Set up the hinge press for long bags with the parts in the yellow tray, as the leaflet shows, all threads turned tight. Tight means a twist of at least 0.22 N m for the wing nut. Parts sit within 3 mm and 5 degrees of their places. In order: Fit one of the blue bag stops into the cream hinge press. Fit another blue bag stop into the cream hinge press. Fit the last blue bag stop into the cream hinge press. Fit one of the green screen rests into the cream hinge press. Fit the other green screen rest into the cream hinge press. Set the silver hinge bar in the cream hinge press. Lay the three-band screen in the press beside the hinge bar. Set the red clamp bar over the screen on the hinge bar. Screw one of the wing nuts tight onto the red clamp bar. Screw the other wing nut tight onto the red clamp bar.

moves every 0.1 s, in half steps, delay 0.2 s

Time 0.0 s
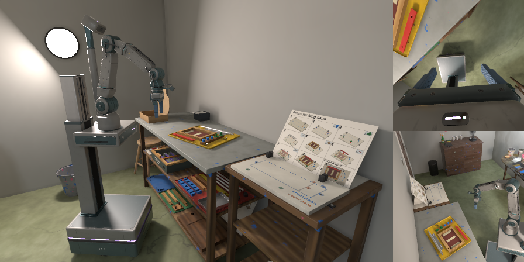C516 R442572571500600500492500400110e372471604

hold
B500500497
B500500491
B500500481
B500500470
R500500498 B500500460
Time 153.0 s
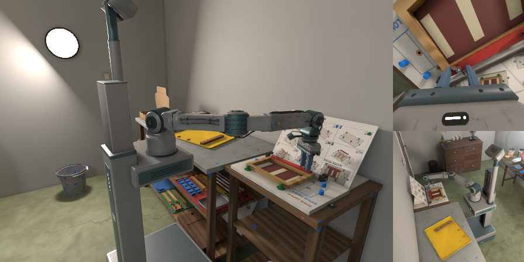C516 R622617483499600500495500600021e537557465

R500500500500594500500
R500500500500610500500e500500500
R500500500500616500500
R500500500500618500500
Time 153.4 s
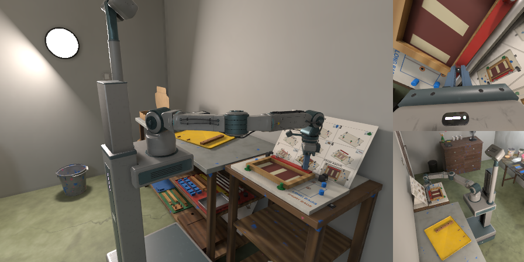C516 R623617483499600500547500589012e537557465

R500500500500618500500e500498500
R500500500500616500500
R500500500500616500500
R500500500500618500500e499498499
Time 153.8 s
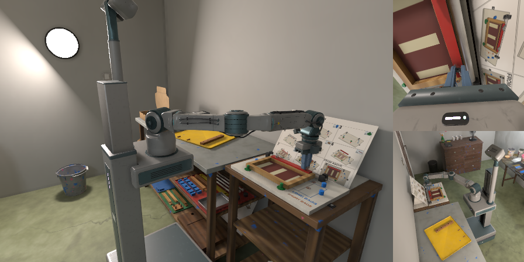C516 R623617483499600501597501524012e537556465

R500500500500618500500
R500502500500618500500e499496499
R500502500500616500500e499498499
R500502500500616500500
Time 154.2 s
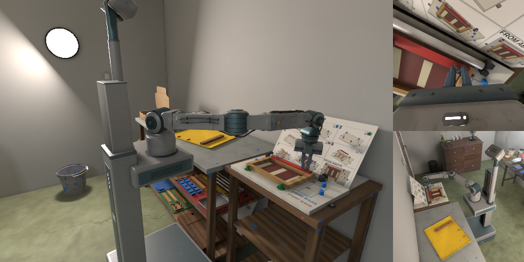C516 R623617483500600501582501443012e536556465

R500502500500618500500e499496499
R500502500500618500500
R500502500500618500500e500496500
R500502500500618500500
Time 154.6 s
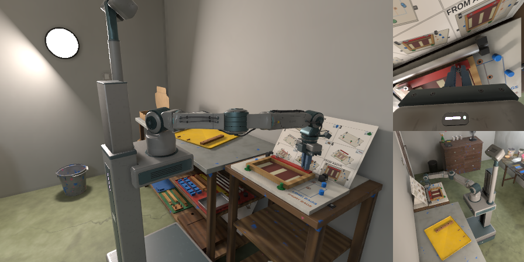C516 R623618483500600501512501401012e536555465

R500502500500616500500e500498500
R500502500500616500500
R500502500500618500500e499494501
R500502500500618500500
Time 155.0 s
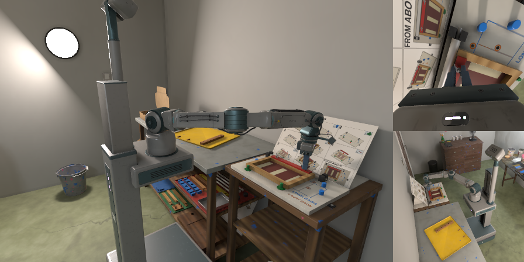C516 R623618483500600500434500425012e536553465

R500502500500618500500e499496501
R500502500500618500500
R500502500500616500500e499496501
R500502500500616500500
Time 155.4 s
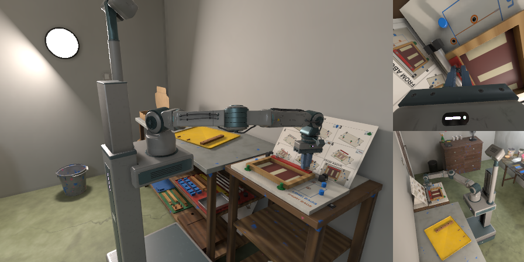C516 R623618483500600500400500500012e536552466

R500502500500618500500e499496501
R499502499500610500500
R499502499500570500500
R500502500500528500500
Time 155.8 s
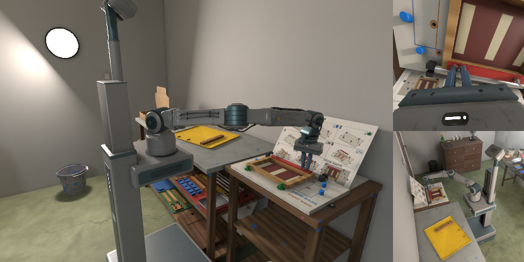C516 R623618483500600500434500575012e537550466

hold
hold
R500502500500490500535
R500502500500476500500
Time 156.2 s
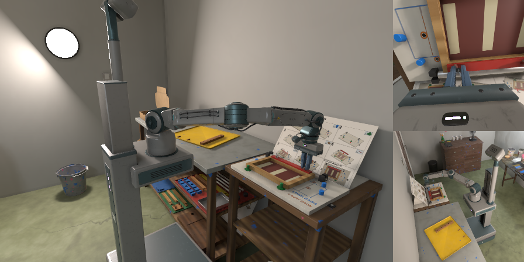C516 R623618483500600500451500587012e537550467

R500500500500446500500e500508497
R499498501500418500500
R500498500500398500500
R500498500500390500500e498508496
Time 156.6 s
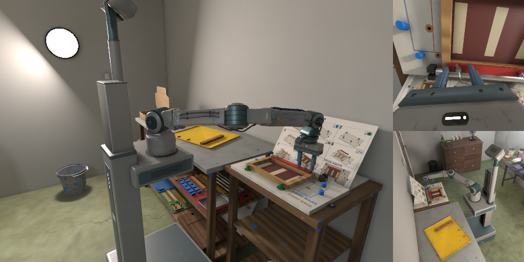C516 R623618483500600500430500571047e537550466

R500500500500386500500
R500502500500386500500e498510496
R500500500499384499500
R500498500500384500500e500510497
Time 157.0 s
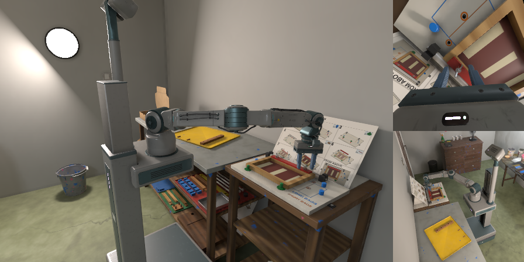C516 R623618483500600500400500500047e536552466

R500498500500384500500
R500502500500386500500
R500500500500386500500e499508499
R500498500500384500500
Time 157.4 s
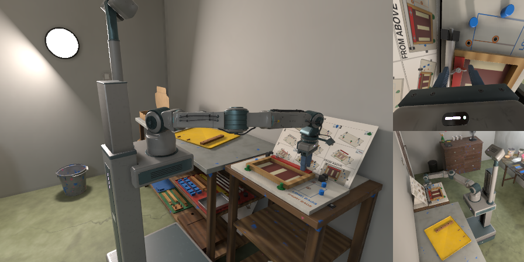C516 R623618483500600501433501426047e536553465

R500500500500384500500e503510500
R500498500500384500500
R499500501499386501500e499508501
R499500501499386499500
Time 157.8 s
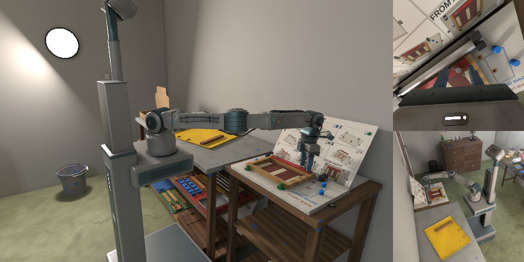C516 R623618483500600501510501401047e536555465

R500502500500384500500
R500500497500384500500e501504501
R501500501500384500500
R500500500500384500500e500508500
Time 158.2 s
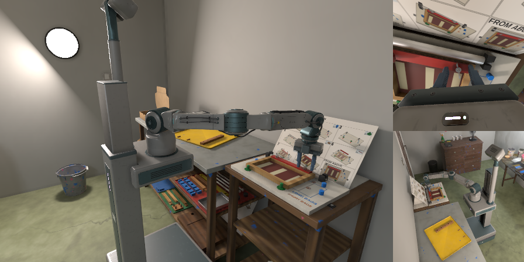C516 R622618483499600501580501441047e536555465

R500498500500386500500
R500500500500386500500e500508500
R500500500499384499500
R499500499499384499500
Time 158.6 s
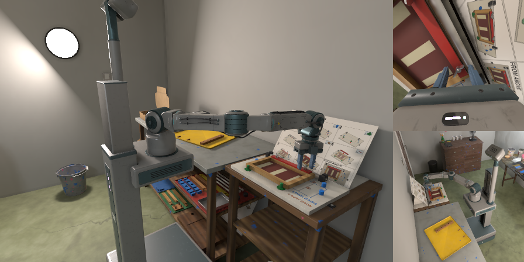C516 R623618483499600501598501519047e537557465

R500500500500384500500e500502500
R500500500500386500500
R500500500500386500500e501508499
R500498500500392500500
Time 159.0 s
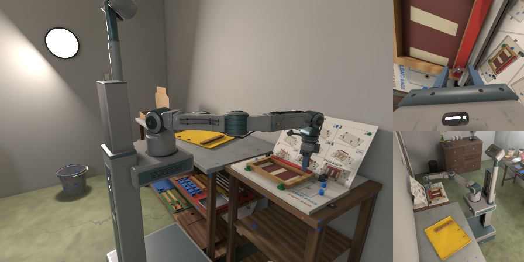C516 R622618483499600500551500586047e537557465

R499500501500430500500
hold
R500500500500496500500
hold
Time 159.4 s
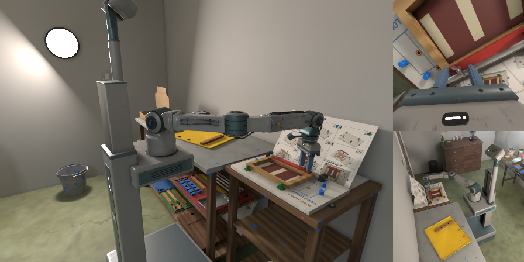C516 R622618483500600500492500600047e537557465

hold
R500500500500506500460
R500500500500516500460
R500500500500542500460
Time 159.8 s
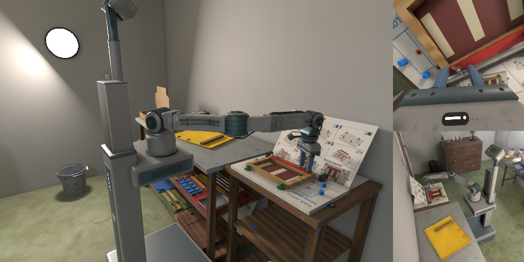C516 R622618483499600500492500600047e537557465

R500500500500570500493e501502501
R500500500500594500494
R500500500500608500494e501502501
R500500500500614500494
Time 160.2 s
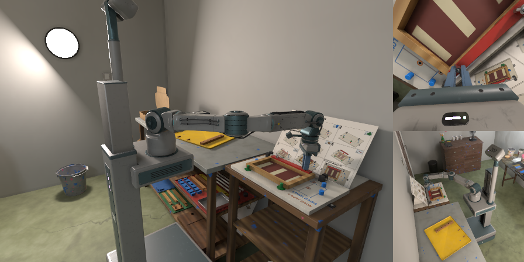C516 R623618483499600500529500596012e537557465

R500500500500616500500
R500500500500618500500e500498500
R500500500500618500500
R500500500500618500500e499500499
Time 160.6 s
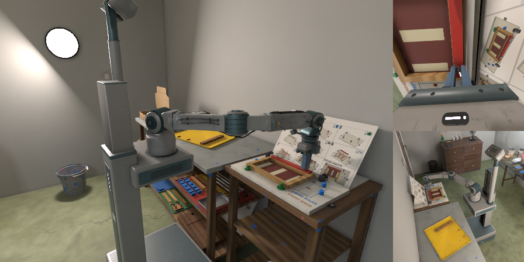C516 R623618483499600500590501544012e537557465

R500500500500618500500
R500500500500618500500e499498499
R500500500500616500500
R500500500500616500500e499496499
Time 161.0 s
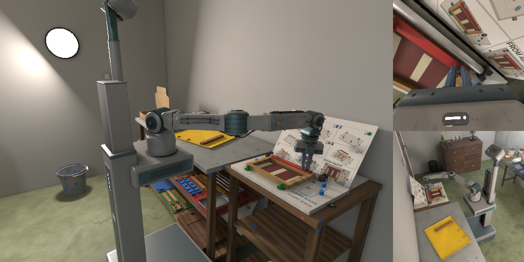C516 R623618483499600501592501461012e537556465

R500500500500618500500
R500500500500618500500e500496500
R500500500500618500500
R500500500500616500500e499500499
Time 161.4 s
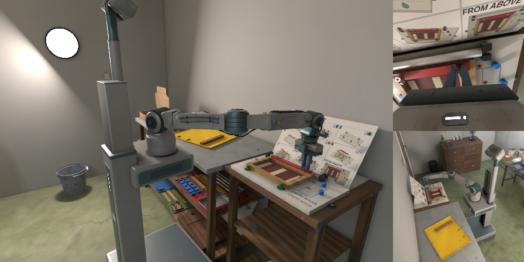C516 R623618483500600501532501405012e536555465

R500500500500616500500
R500500500500618500500
R500500500500618500500e497494500
R500500500500618500500
